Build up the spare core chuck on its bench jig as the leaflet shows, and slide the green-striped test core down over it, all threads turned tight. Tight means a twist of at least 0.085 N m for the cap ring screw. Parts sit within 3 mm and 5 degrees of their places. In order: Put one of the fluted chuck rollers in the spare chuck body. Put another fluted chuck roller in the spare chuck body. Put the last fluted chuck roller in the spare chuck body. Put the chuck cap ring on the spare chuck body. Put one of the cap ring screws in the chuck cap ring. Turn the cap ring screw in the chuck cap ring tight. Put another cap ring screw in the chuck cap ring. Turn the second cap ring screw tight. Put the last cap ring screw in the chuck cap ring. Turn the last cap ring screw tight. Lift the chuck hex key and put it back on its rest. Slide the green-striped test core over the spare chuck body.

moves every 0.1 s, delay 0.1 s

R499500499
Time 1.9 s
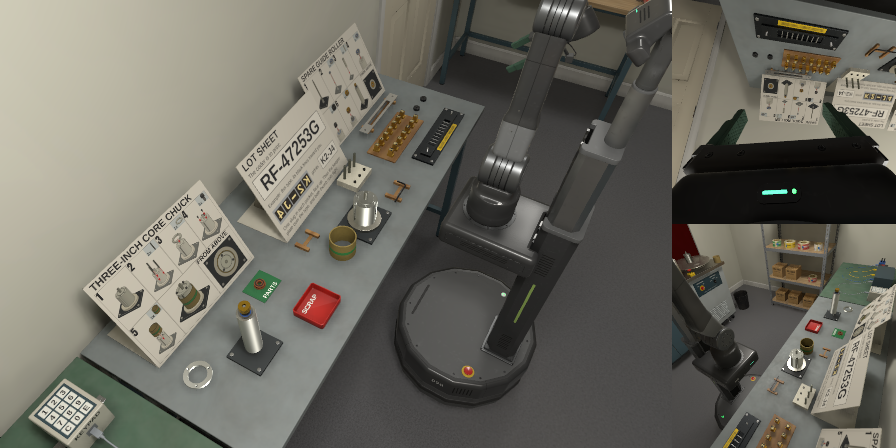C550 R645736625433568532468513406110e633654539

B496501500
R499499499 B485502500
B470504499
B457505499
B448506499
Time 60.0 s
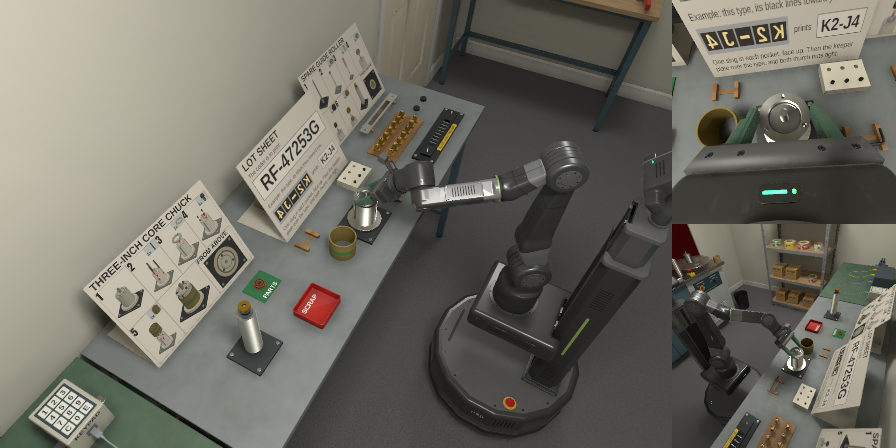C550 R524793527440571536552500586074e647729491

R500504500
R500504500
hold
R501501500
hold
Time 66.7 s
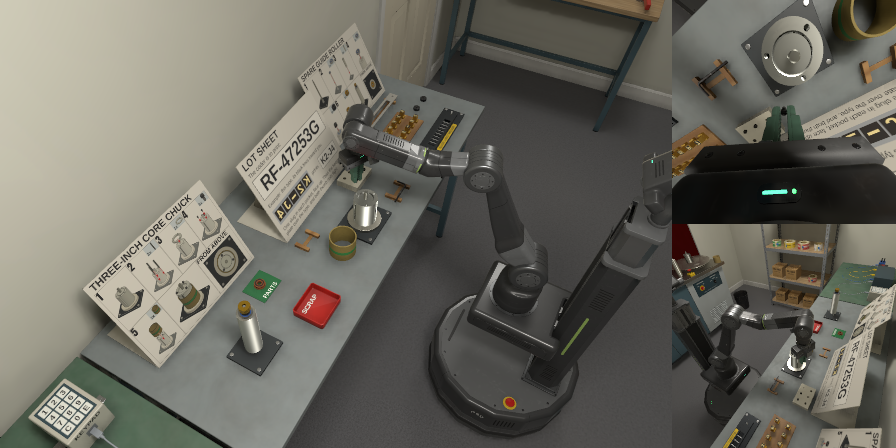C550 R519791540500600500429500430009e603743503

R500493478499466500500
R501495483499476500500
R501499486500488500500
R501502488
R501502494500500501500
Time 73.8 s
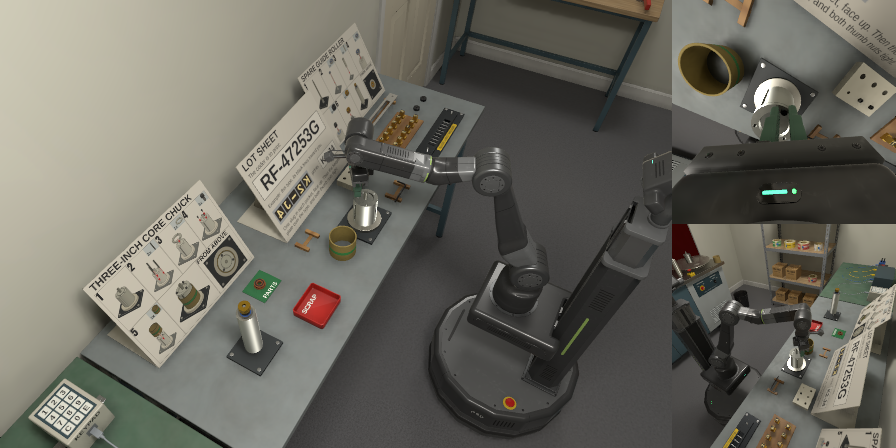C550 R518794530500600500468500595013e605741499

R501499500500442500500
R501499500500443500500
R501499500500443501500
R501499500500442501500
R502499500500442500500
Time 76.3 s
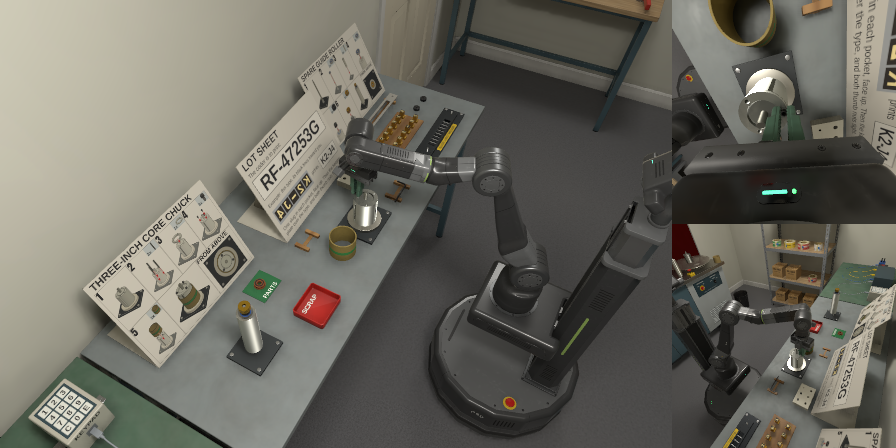C550 R518794530500600500437500577009e606741499

R502499500500558500500
R502499500500558500500
R502499500500558500500
R502499500500557500500
R502499500499557500500
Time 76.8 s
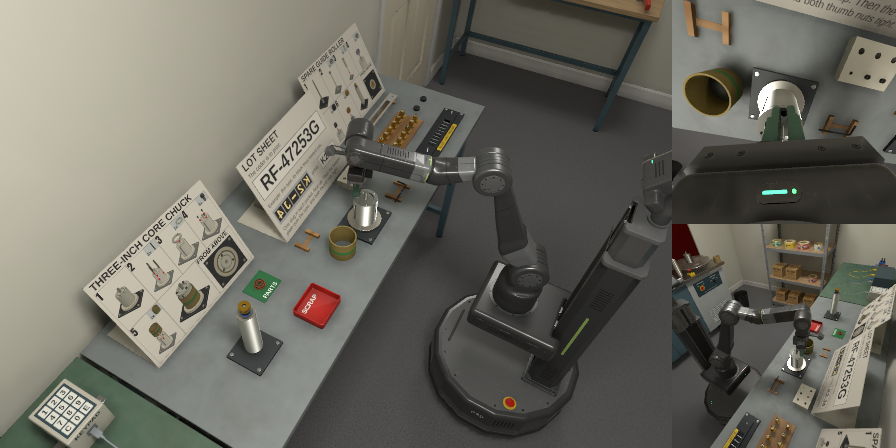C550 R518794530500600500542500591009e606741499

R502499500499558500500
R502499500500558499500
R501499500500558499500
R501499499500558500500
R501499499500558500500
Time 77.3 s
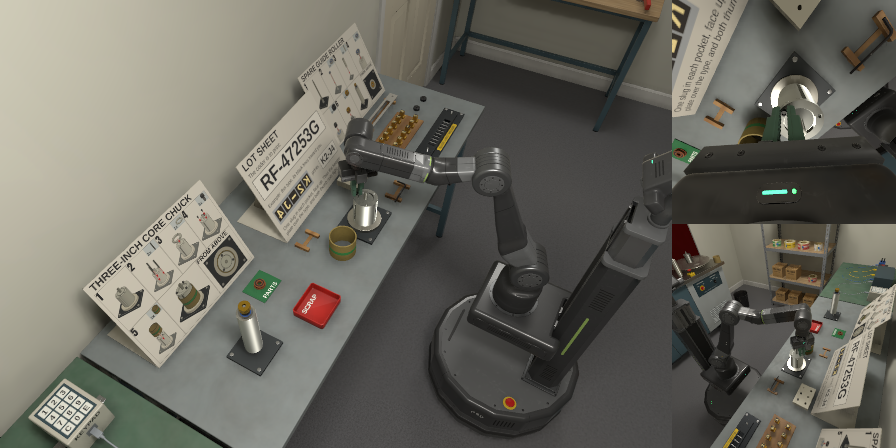C550 R518794530500600500600500503009e605742499

R501499500500558500500
R501499500500558500500
R501499500500558500500
R501499500500558500500
R501499500500554500510
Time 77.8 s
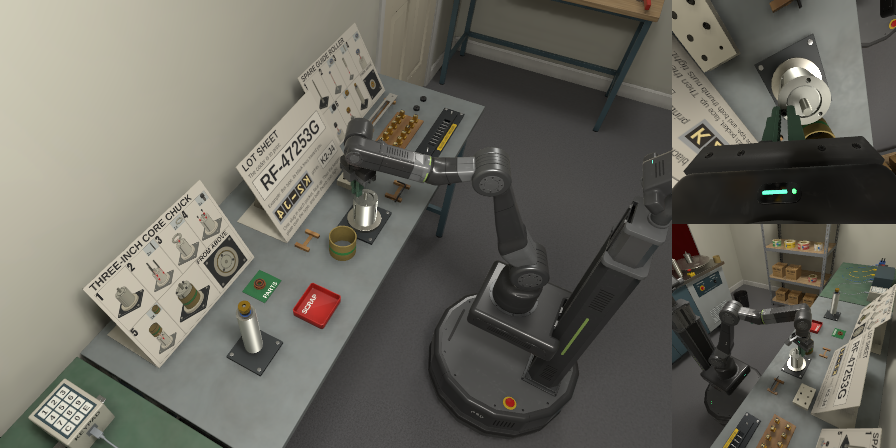C550 R518794530500600499547499412009e605742499

R501499500501533500504
R501499500501511500500
hold
hold
hold
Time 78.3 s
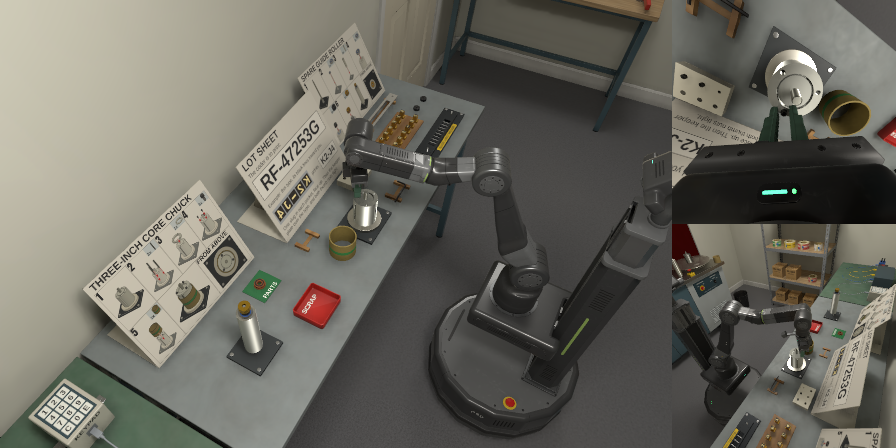C550 R518794530500600500507500400013e605742499

R501499500500496500500
R502499500500475500500
R502499500499453500500
R501499500499444501500
R501500500500443501500
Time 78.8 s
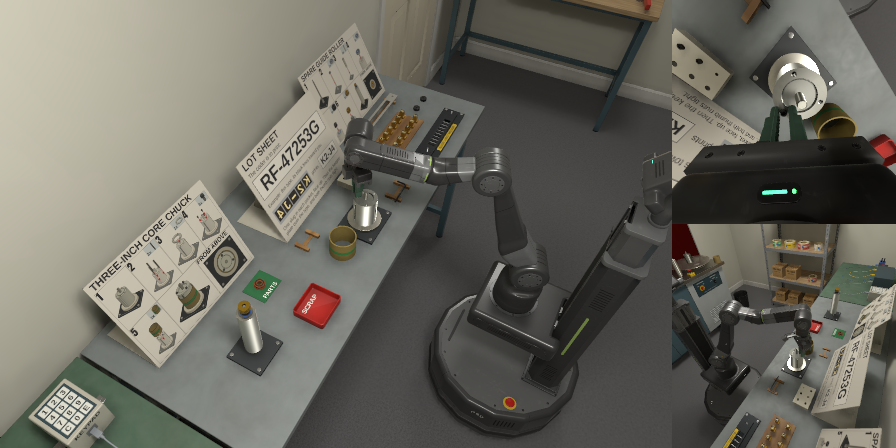C550 R518794530500600500553499415013e606741499

R501499500500442500500
R501499500500442500500
R501499500500442500500
R501499500500442500500
R501499500500442500500
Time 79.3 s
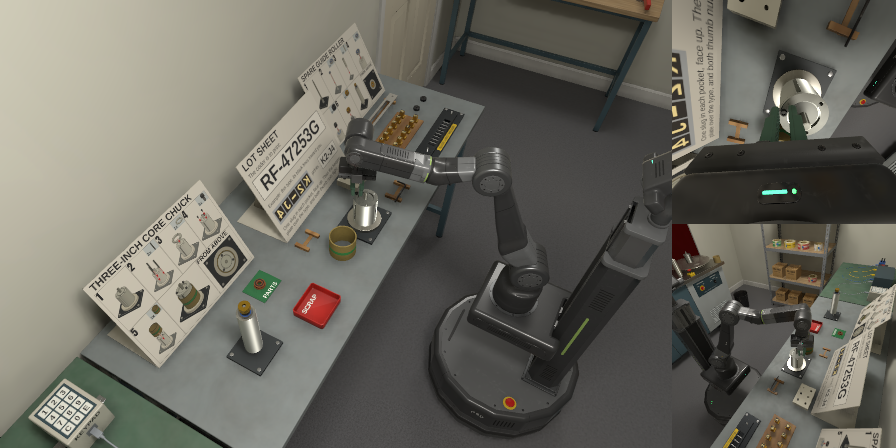C550 R518794530500600500599500510013e605741499

R501499500500442500500
R501499500500442500500
R501500500500442500500
R501500500500442500500
R501499500500442500500
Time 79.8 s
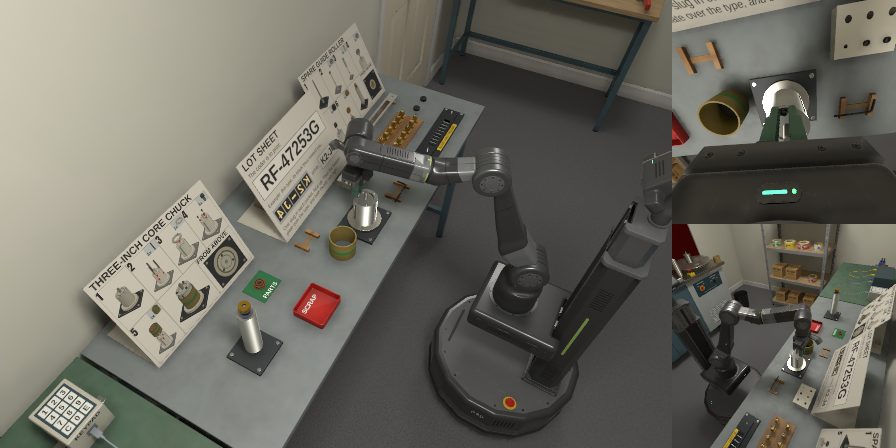C550 R518794530500600500534500594013e606741499

R501499500500442500500
R502499500500442500500
R502499500500442500500
R501499500500443500500
R501499500500443500500
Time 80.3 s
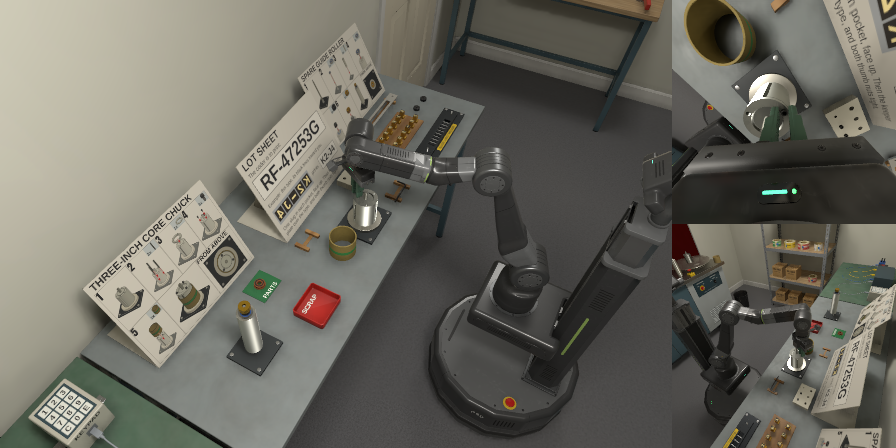C550 R519794530500600500431500572013e606741499

R501499500500442500500
R501499500500442500500
R501499500500442500500
R501499500499442500500
R501499500499442500500
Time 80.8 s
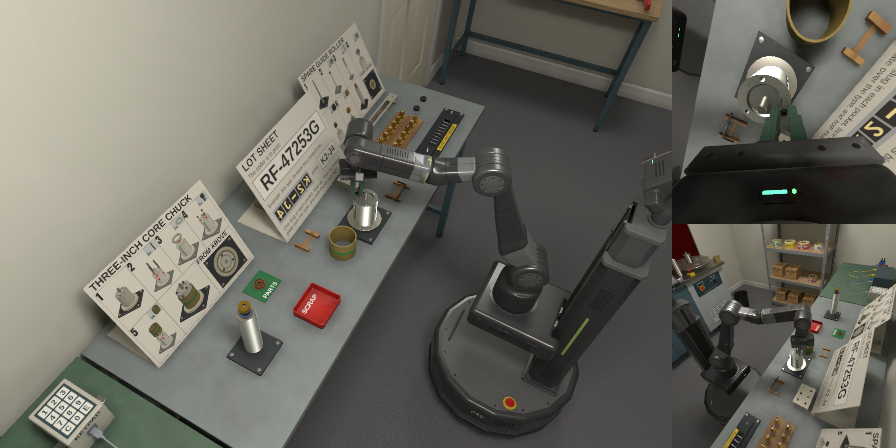C550 R518794530500600500405500470013e605742499

R501500500500442501500
R501500500500446501487
R502499500500467500500
R501499500500489500500
hold
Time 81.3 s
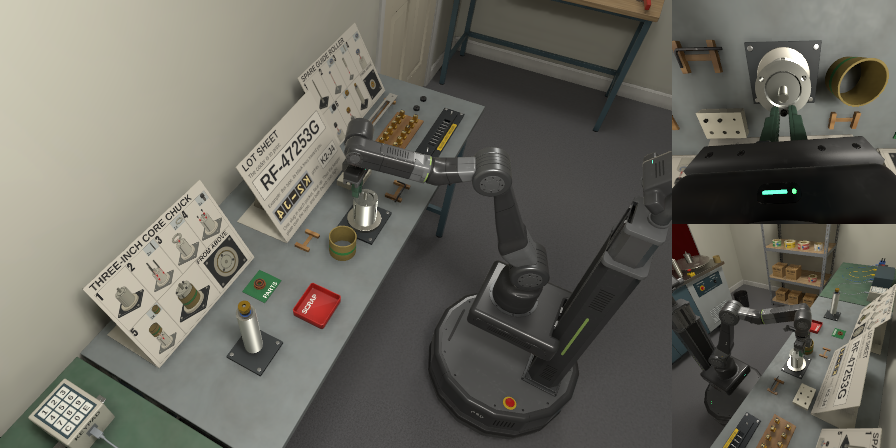C550 R519794530500600500460500408013e606741499

hold
hold
hold
hold
R501499500500525500500
R501499500500549500500
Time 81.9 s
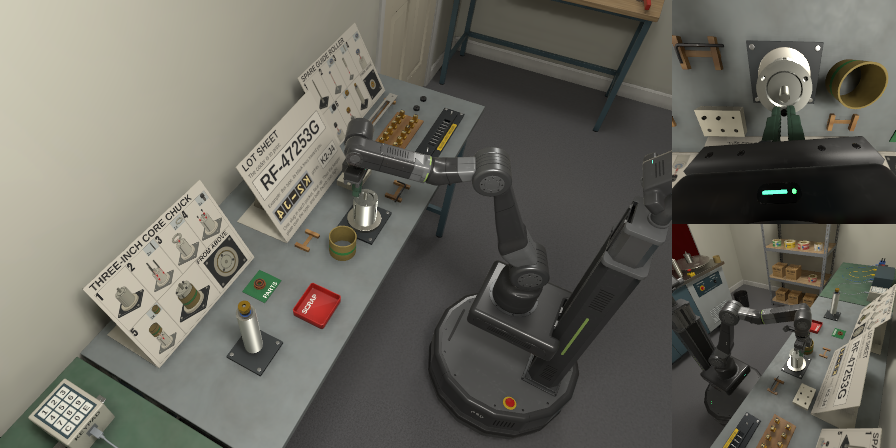C550 R518794530500600500446500416009e605741499

R501499500500557500500
R501499500500558500500
R501499500500558500500
R501499500500558500500
R501499500500558500500
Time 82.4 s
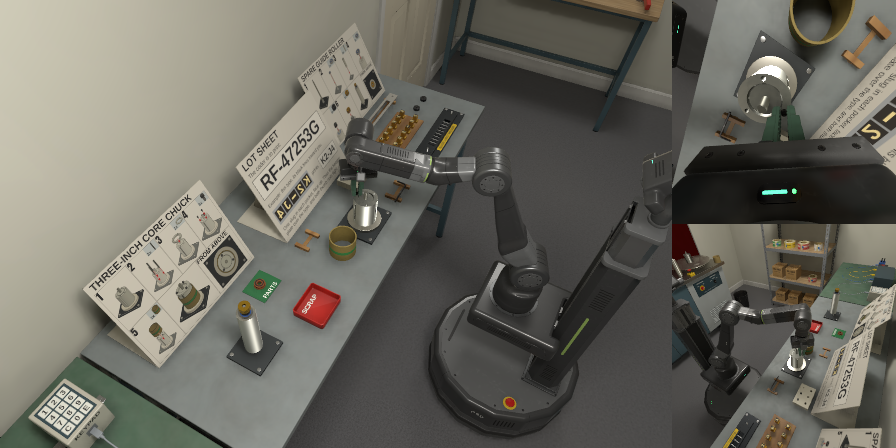C550 R518794530500600500401500510009e606741499

R501499500500558500500
R502499500500558500500
R502499500500558500500
R502499500500558499500
R502499500500558499500
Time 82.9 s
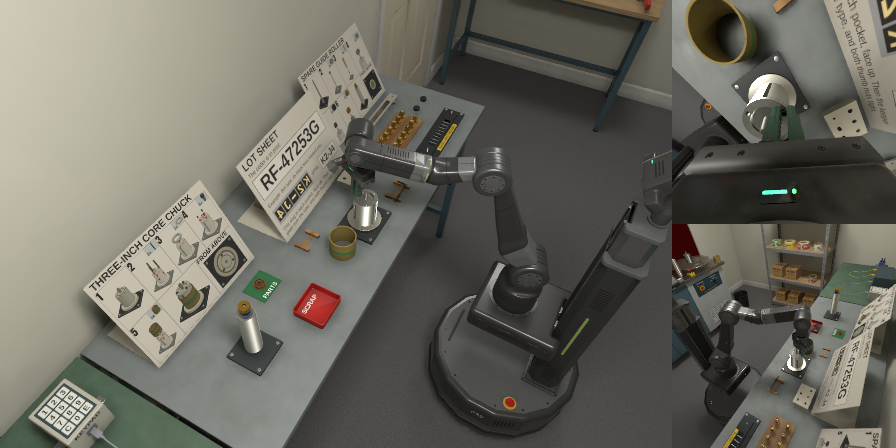C550 R518794530500600500466500594009e606741499

R502499500500558500500
R502499500500557500500
R502499500500557500500
R502499499500558500500
R502499499500558500500
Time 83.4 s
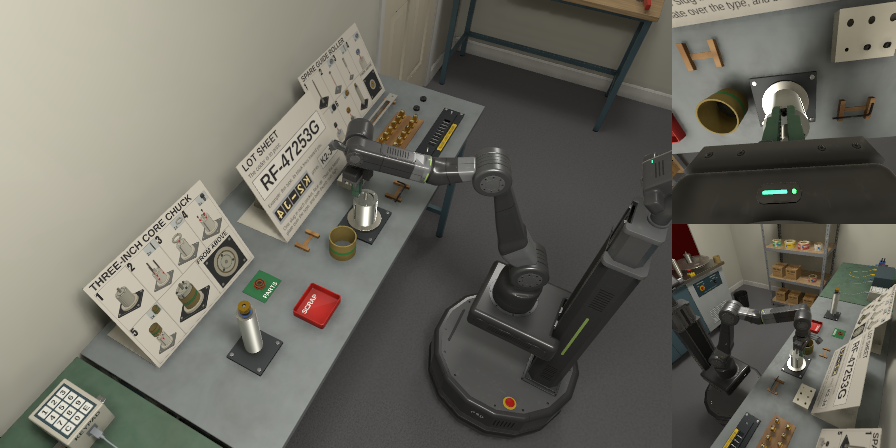C550 R518794530500600500569500572009e606741499

R502499499499558500500
R502499499499558500500
R502499499500558500500
R501499499500558500500
R501499499499558500500
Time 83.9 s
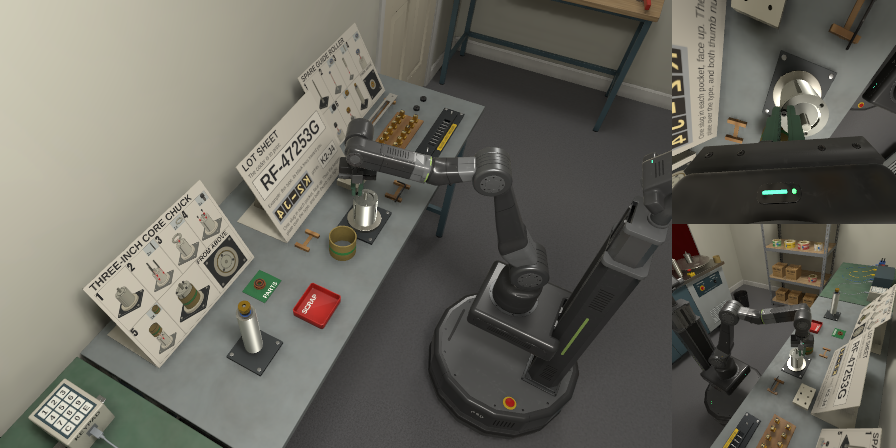C550 R518794530500600500595500470009e606741499

R501499499499558500500
R501499499500558500500
R501499499500558500500
R501499499500554500510
R501499500500533500504
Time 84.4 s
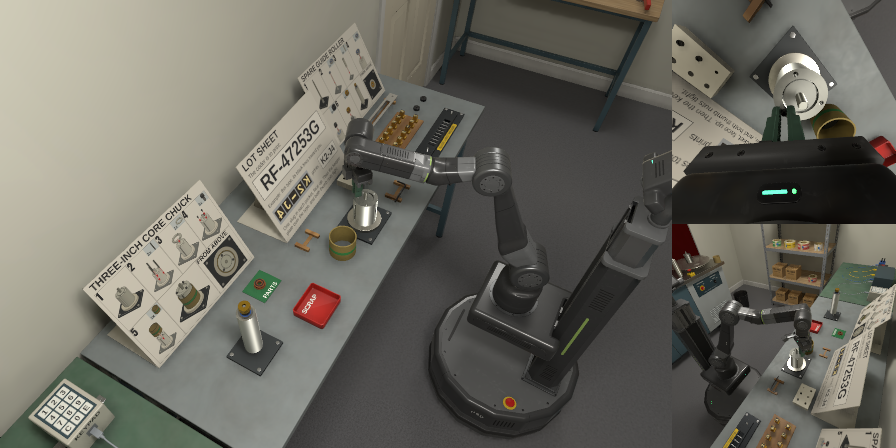C550 R518794530500600500517500401009e606741499

R501499500500511500500
hold
hold
hold
R501499500500496500500
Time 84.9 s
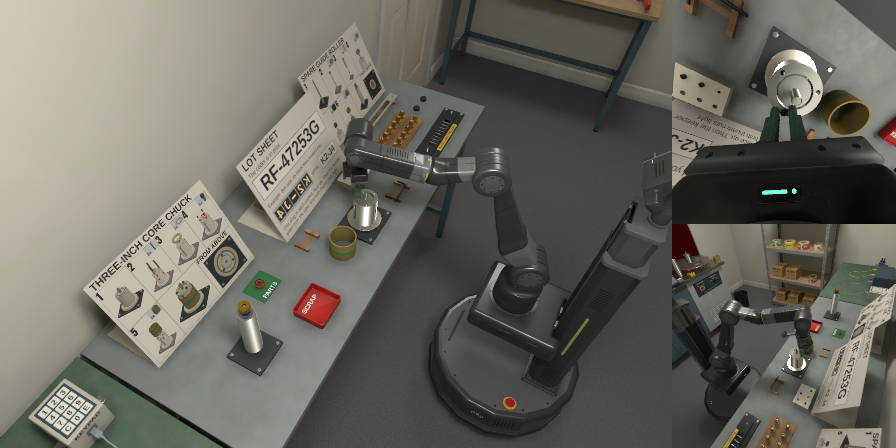C550 R518794530500600500507500400013e605741499

R501499500500475500500
R501500500500453500500
R501500500500444500500
R501499500500442500500
R502499500499442500500
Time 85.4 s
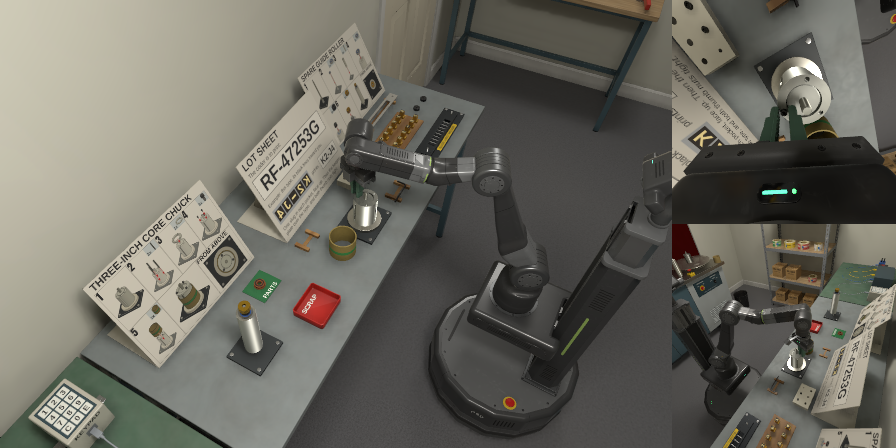C550 R518794530500600500578500437013e605742499

R502499500499442500500
R501499500500442501500
R501499500500442501500
R501499500500442500500
R501499500500442500500
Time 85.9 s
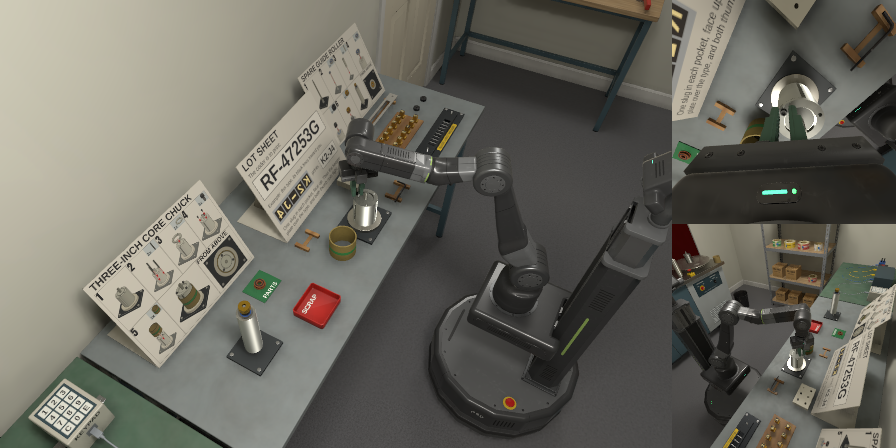C550 R519794530500600500591500543013e606741499

R501499500500442500500
R501499500500442500500
R501499500500442500500
R501499500500442500500
R501499500500442500500
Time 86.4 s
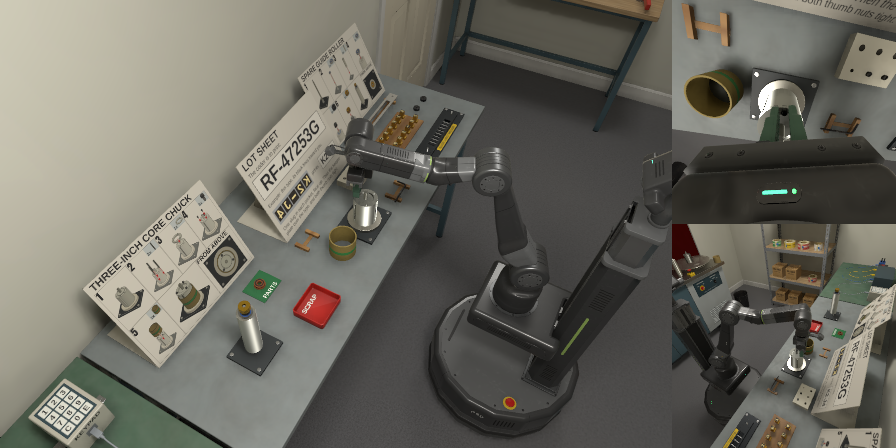C550 R518794530500600500501500600013e606741499

R501500500500442500500
R501500500500443500500
R501499500500443500500
R501499500500442500500
R502499500500442501500
